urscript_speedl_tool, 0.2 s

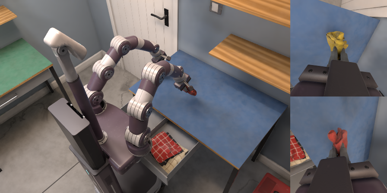R 151 1125 1004, 30 91 28, 65 -41 64, 13. L 22 1163 1269, 27 93 26, 66 -37 65, 12. Base. Camera 2066, -7 76 65, 100 9 0

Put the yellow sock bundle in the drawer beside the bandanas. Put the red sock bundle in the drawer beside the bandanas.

speedl(in_tool([0.000, 0.000, 0.000, 0.00, 0.00, 0.00]), a=5) # right
rq_move(255) # right
speedl(in_tool([0.002, 0.000, 0.001, 0.00, 0.00, 0.00]), a=5) # left
rq_move(237) # left
set_base([-0.287, -0.010, 0.00])
